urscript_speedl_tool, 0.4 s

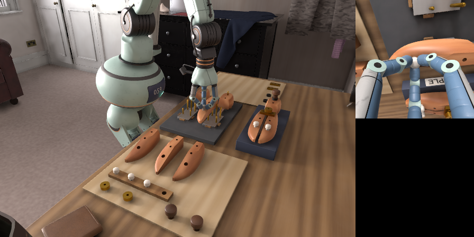R 95 426 850, 2 100 3, 91 -3 42, 10, tips 0 -13 145, 12 6 146, -12 7 146. Base. Camera 538, 0 49 87, 100 0 0

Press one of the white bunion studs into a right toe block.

speedl(in_tool([-0.002, 0.001, 0.043, 0.00, 0.00, 0.00]), a=5)
rq_move(255)
set_thumb([0.000, 0.000, 0.000])
set_index([0.000, 0.000, 0.000])
set_middle([0.000, 0.000, 0.000])
set_base([0.000, 0.000, 0.000])
